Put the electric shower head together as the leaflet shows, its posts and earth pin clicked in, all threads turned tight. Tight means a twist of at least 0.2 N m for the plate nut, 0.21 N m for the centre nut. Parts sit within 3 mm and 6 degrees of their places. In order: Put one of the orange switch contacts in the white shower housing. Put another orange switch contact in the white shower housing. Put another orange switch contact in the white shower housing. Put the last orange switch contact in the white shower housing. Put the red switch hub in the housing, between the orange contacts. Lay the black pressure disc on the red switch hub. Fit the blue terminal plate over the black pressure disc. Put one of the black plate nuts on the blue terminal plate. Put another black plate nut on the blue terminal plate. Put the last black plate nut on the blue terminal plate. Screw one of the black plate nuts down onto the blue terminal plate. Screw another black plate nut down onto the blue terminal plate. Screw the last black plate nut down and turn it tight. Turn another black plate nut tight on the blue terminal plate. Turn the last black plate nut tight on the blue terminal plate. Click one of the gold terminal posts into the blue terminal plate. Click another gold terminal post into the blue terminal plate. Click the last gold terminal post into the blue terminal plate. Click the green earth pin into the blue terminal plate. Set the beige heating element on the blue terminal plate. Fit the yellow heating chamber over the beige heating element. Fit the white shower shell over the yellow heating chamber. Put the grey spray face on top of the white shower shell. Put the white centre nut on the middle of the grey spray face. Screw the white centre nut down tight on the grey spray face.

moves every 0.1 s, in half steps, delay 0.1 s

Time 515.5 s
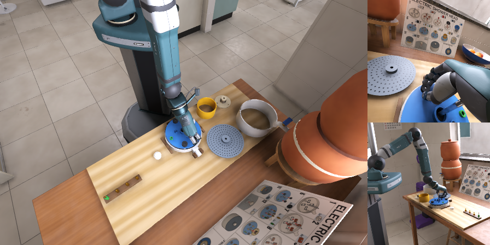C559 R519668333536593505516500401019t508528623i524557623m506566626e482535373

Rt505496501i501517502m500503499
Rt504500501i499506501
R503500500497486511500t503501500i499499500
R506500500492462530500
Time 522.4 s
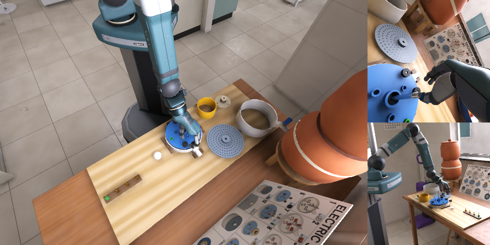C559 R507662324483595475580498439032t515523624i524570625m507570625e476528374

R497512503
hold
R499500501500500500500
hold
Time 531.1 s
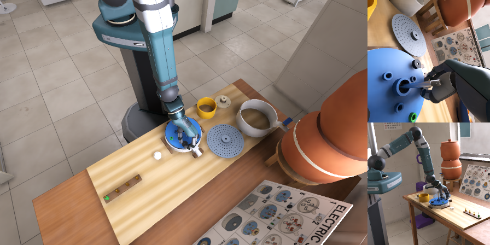C559 R506669324483596477579499438016t515531623i523564624m507560624e477533371

R500498497526548475500i499492498
R497498497525548474500
R497498497520548472500
R496498498518550469500t509527489m498485493
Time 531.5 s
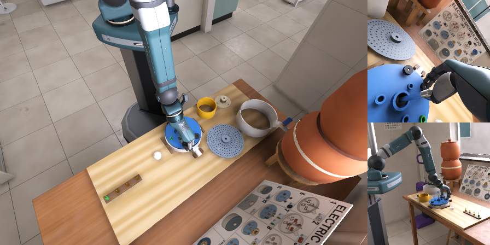C559 R506669324497600498553500415015t510532623i523563624m507561625e476533370

R494500497516550468500
R493500498512550466500
R494500500509548466500t512526490i499492497
R494502500507546463500
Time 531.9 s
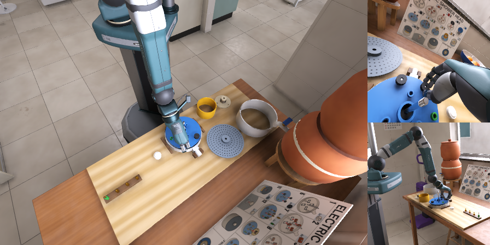C559 R505669324522598504521500402013t509534622i523564624m505560624e474533369

R496502501505542465500
R497500500502528476500t514524491i498491497
Ri497488496
R503500500
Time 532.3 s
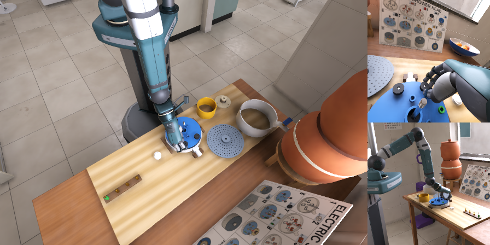C559 R505669324538592500501500400011t509536622i523565624m505559624e474535367

Rt515522491m501489496
hold
hold
Rt511517494i499490497m500492496
Rt504506498i500497499m500497499
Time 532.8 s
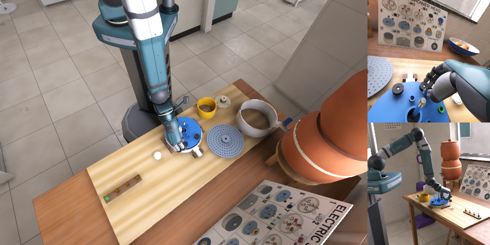C559 R505669324538593500501500400011t510536622i523565624m506559624e473535367

Rt500499500i500501500m500501500
Rt500497500i500503500m500503500
Rt501495500i499505500m500506500
Rt504490501i500508500m501511501
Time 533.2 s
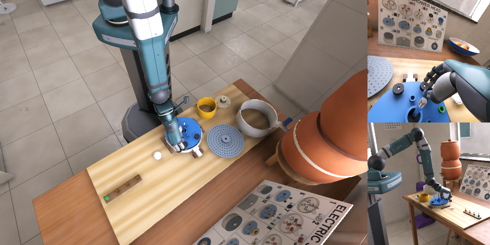C559 R505669324538592500501500400018t509532622i523569624m505562624e473535367

Rt505490502i500505501m501511502
Rt504494502i501499501m501507501
R501500499500496503500m500501500
R504500499498476521500m500499500
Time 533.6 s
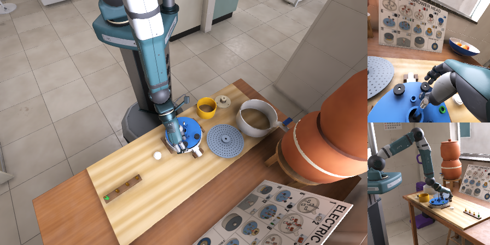C559 R505669324537593501502500400033t514523624i524571626m506572625e474535367

R507498499495454538500t501500500
R508496500490442545500
R510496502486436546500
R508498503481434543500
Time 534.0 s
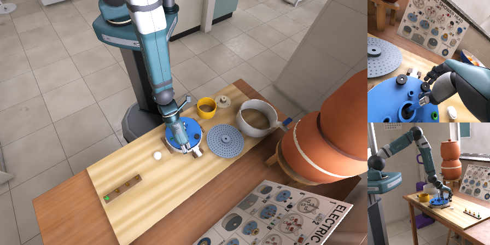C559 R506669324507600502540499408032t515523624i524570626m506571625e475533370

R507500504476436539500
R507500507471436536500
R505502509470440532500
R503502506480462519500
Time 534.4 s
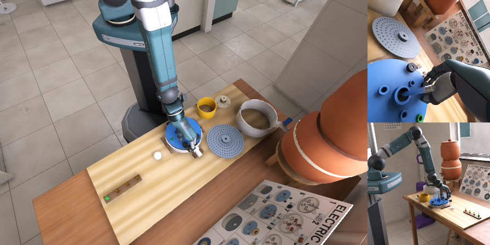C559 R506669324484597480577499436032t515523624i524570626m506571625e477533371

R501502504493486507500
hold
hold
R500502500
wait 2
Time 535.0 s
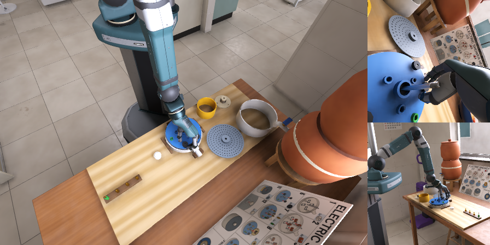C559 R506669324482595475581500441032t515523624i523570625m506571625e478533371

R500502500
R501502499
hold
R500502497i501501500
Ri501502500
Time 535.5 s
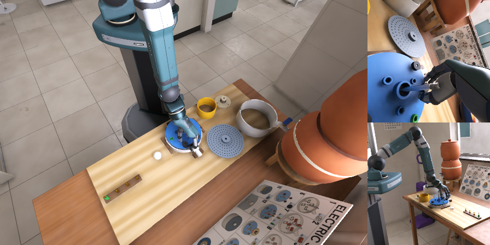C559 R507669324482595475580500441031t515523624i524569625m506571625e478533371

hold
Rt500505500i500497500m500495500
R500502500
Rt500505500m500495500
Rt500505500i500496500m500495500
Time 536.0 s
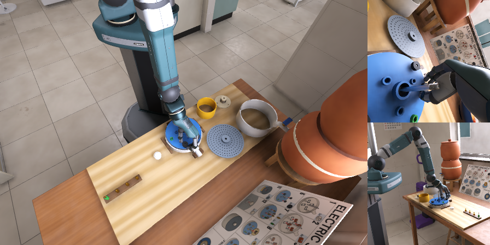C559 R507669324482595475580499441025t515527624i524567625m506567625e478533371

Rt500499500m500495500
Rt500499500i500496501m500495500
Ri500496500m500500499
Ri500495500
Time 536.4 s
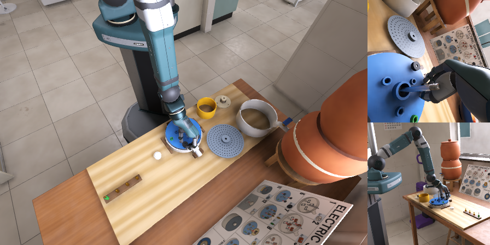C559 R507669324482595475580499441021t515526625i524563626m506562626e478533371

Ri500494500
Rt500503500i500499500
Rt501514497i499495498m500495499
Rt502526491i498489495m500489496
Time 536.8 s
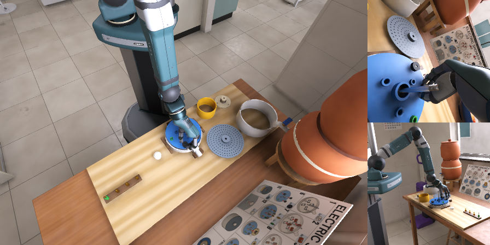C559 R507669324483595475580499441020t515527625i524561626m506563625e478533371

R497504500503502500500t503532487i497485494m499486494
R497502497512516492500t503530488
R494500494520532483500i498485494m499485493
R495500491523542478500
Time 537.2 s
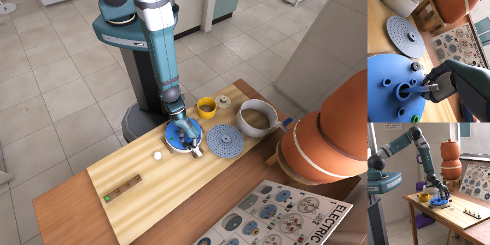C559 R507669324484597482576500435015t515530624i523560625m505562625e477533371

R493500493520544475500t504529488
R493500496518544475500
R493500496516544473500
R493500496515544472500
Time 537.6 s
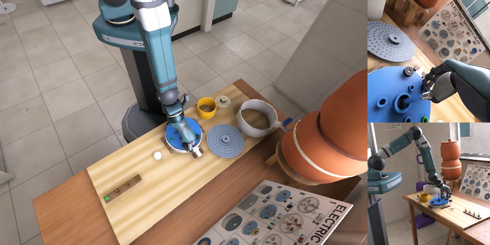C559 R507669324499600499552500414014t511531624i525558625m505562625e476533370

R492500497512544472500t510529488i496487495m500484493
R490502498511542471500
R492502500509542469500
R490502501505542468500t513528489
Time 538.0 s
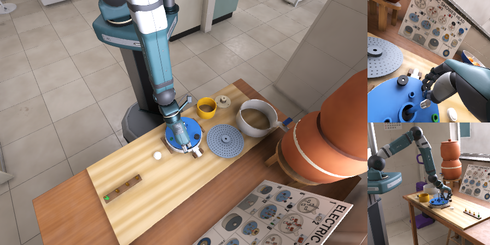C559 R506669323520598504523500403014t508532623i524559625m506563625e474534369

R490504501502538468500
R493504501502524479500t516528489i497485494m499482492
hold
hold
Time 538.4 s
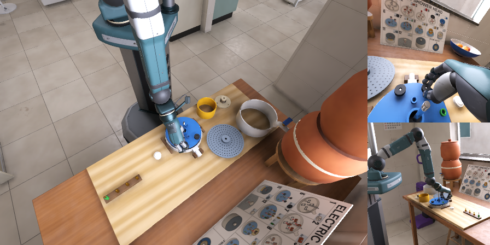C559 R506669323539592500501500400013t508532623i525558625m508564625e474535367

Rt517529488i496489495
Rt517529488m497481491
hold
Rt514522492i498493497m498485493
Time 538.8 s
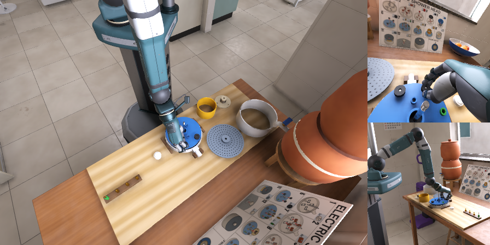C559 R506668323539592500501499400012t509532623i524555624m507564625e474535368

Rt505508498i499497499m500495498
Rt500499500i500501500m501501500
Rt500497500i500503500m501503500
Rt501495500i501505500m501504500
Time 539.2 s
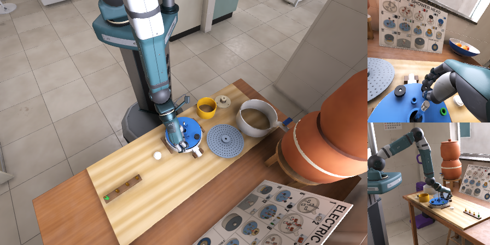C559 R506669323539592500501499400016t508530623i524556623m507566626e474535368

R497506500501500501500t504492501i501514502m501507500
Rt505493501i500517503m500506500
Rt505497501i500519503m499501500
Ri499508501
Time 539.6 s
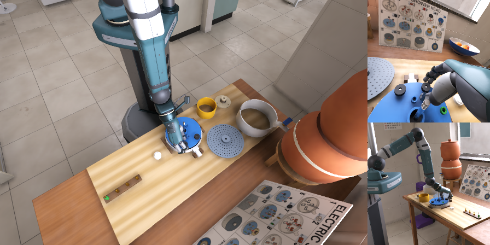C559 R506669323539592500501500400034t513522624i524572626m507572626e474536367

Rt502501500i499499500
R500500500498496504500i500496500
R504498499497474523500i500496500
R509496497493450542500
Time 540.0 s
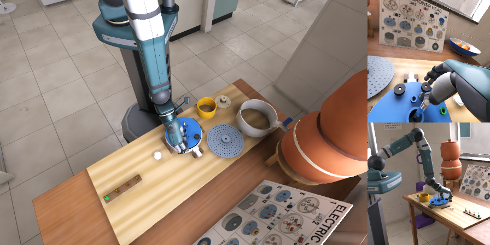C559 R506669323533595502508499400032t515523624i524571626m507570626e474535368

R510496499488434551500
R510498502483430549500
R508500506478430546500
R508500506474430542500
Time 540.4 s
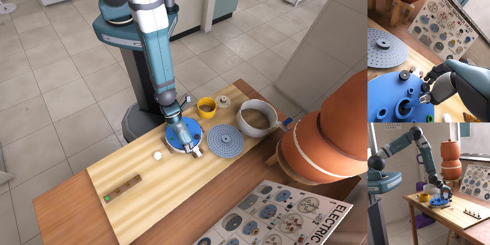C559 R506669323497600497555499416032t515523624i524570626m507570626e476533370

R507502507465430539500
R504502510464436535500
R503502509475460521500
hold
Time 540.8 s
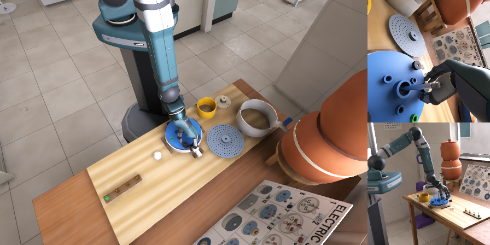C559 R507669324481593470584500446032t515523624i524571626m507570626e478534371

R499500501499498501500
R499500501
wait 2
R497500500
R496500501i500500499
Rt500499500
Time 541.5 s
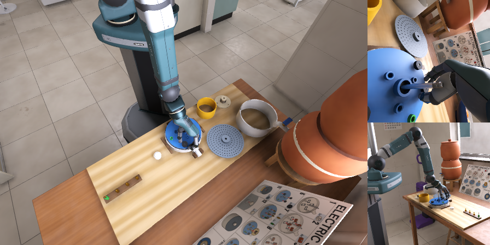C559 R507669324481593469585500447032t515524624i524570626m507570626e478534371

R497500500
hold
hold
Rt500504501i500497501m500494500
Rt500505500
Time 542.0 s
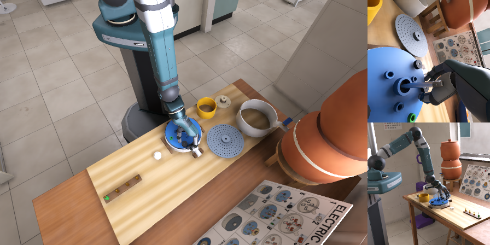C559 R506669324480593469585500447032t515523624i524571625m507570626e478534371

Rt500505500i500501500m500494500
Rt500506500m500494500
Rt500505500m500494500
Rt500500499m500494499
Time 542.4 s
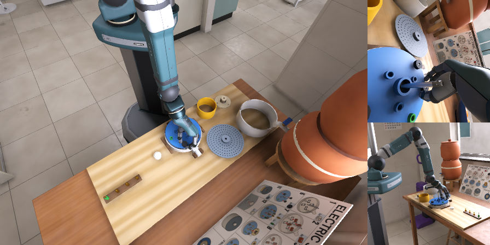C559 R506669324480593469585500447023t515528625i524571625m507563626e478534371

Rt501511496i499495499m499494497
Rt502523492i499489498m499490495
R500500500501504499500t503532487i499485496m499486492
R500498497513518490500t503530488
R499498496523534484500m499486493
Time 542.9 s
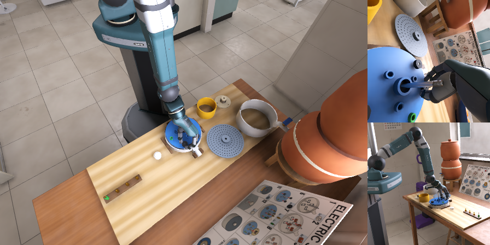C559 R506669324481594471583500445019t515531624i524569625m506561625e478534371

R499498496526544478500i498486496
R499498496525546474500
R499496496522548474500
R499498496520548472500
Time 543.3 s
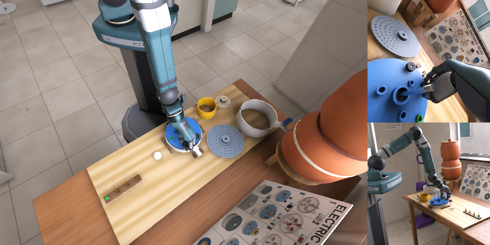C559 R506670323492599493562499422014t512532623i523564624m506559624e476533370

R497498497516548471500t507527489i499492497
R496498498515548469500
R494500500512548466500t511527489i499493498
R494500500509546466500
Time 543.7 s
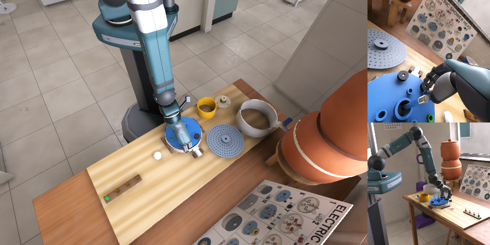C559 R505669323512599504532500405012t509534622i523564624m505559624e474533369

R496500501507544463500t512524490i499490497
R499500501505542465500
R500502500502526476500t514523491
hold
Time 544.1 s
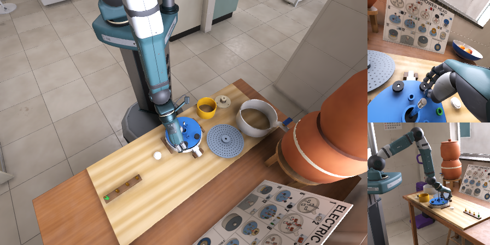C559 R505669323537593501503500400009t507537621i524564624m506558624e473535367

R504500502500502497500t516522491i498489496m500489495
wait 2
Rt513517494i498492497m499492497
Rt505506499i499497499m500497499
Rt500499500i500501500m500501500
